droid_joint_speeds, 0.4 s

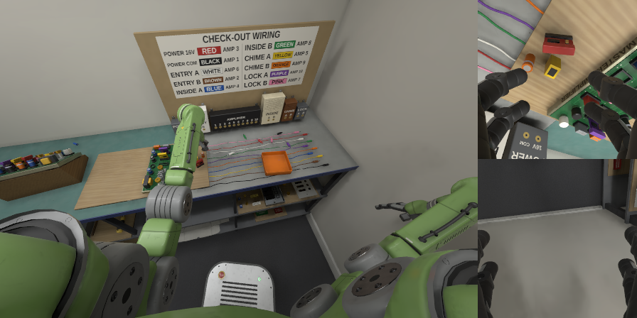R joints 56 -15 85 46 65 -154 -2, 318 -545 125, 0 0 -100, 98 20 0, 126, tips 18 -74 147, 18 74 147, -18 74 147, -18 -74 147. L joints 2 3 77 28 29 -120 -4, 608 268 128, 18 21 -96, -77 64 0, 58, tips 18 37 146, 18 -37 146, -18 -37 146, -18 37 146. Torso joints 743. Base. Camera 107 2 723, 62 6 -79, 9 -100 0

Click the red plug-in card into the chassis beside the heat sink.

[0.01, 0.02, -0.02, -0.01, 0.00, 0.00, -0.01, 0.00, 0.000, 0.000, 0.000, 0.000, 0.000, 0.000, 0.000, 0.000, 0.000, 0.000, 0.000, 0.000, -0.01, -0.01, -0.01, 0.01, -0.02, 0.02, -0.01, 0.54, 0.000, 0.000, 0.000, 0.000, 0.000, 0.000, 0.000, 0.000, 0.000, 0.000, 0.000, 0.000, 0.000, 0.000, 0.000, 0.000]
